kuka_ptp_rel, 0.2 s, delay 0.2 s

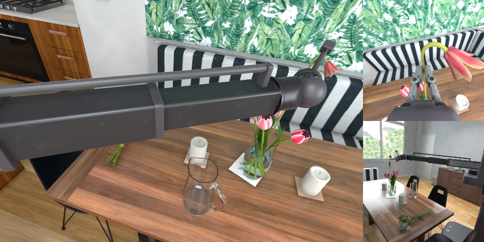R joints -19 219 219 74 -46 105, 998 478 1260, 42 88 -20, 90 -44 -7, 4. Torso joints 799. Camera 641 -122 1540, -1 77 -64, 100 5 6

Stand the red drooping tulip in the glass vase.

PTP_REL {A1 0.00, A2 0.0, A3 0.1, A4 -0.11, A5 -0.01, A6 0.08}
GRIP(1.5)
SET_torso({t1 -19.9})
